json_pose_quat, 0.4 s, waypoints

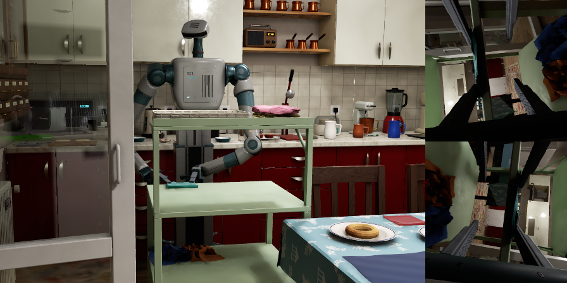R 420 -217 765, 92 36 -16, 17 0 99, 81. L 419 -96 766, 94 -31 -17, -17 0 -98, 81. Base. Camera 2793 -467 1301, -97 20 -12, 20 98 1
{"right": {"position": [0.420, -0.217, 0.765], "rotation": [0.348, 0.450, 0.614, 0.547], "gripper": 0.081}, "left": {"position": [0.419, -0.096, 0.766], "rotation": [0.364, -0.465, 0.605, -0.533], "gripper": 0.081}, "base": [0.000, 0.000, 0.000]}

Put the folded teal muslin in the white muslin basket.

{"right": {"position": [0.415, -0.218, 0.779], "rotation": [0.345, 0.451, 0.616, 0.546], "gripper": 0.080}, "left": {"position": [0.415, -0.097, 0.780], "rotation": [0.362, -0.467, 0.606, -0.532], "gripper": 0.080}}
